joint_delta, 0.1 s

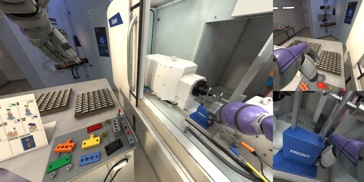R joints 90 30 -120 47 59 -50 106, 643 -369 947, 19 2 -98, 51 -86 8, 2, tips 15 35 123, 16 58 124, 7 45 63, -10 43 56. L joints 17 126 23 123 93 -86 125, 364 341 1386, 48 -13 -87, -26 -97 1, 52, tips 15 -13 124, 21 -80 126, 4 -80 125, -12 -81 122. Torso joints 538. Base. Head 15 31. Camera 92 23 1457, 83 22 -52, 25 -97 0

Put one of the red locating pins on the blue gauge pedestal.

R499499500497501501498498t501502499i500498499m500500500r500500500 L499501500500500501500501t500500500i500501500m500500500r500501500 B500500500
